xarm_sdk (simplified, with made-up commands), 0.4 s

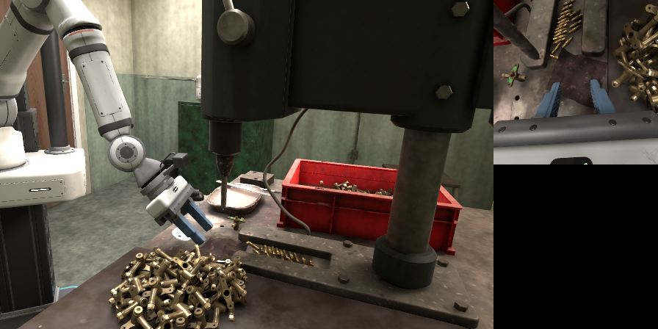R 525 444 41, 33 61 -72, 80 -59 -13, 43. Camera 1141 238 364, -87 43 -26, 43 90 5
arm.set_servo_cartesian([525.3, 443.7, 41.0, -169.7, -43.0, 46.8])
arm.set_gripper_position(335)

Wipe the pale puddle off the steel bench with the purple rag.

arm.set_servo_cartesian([534.0, 463.7, 26.7, -179.9, -42.2, 61.2])
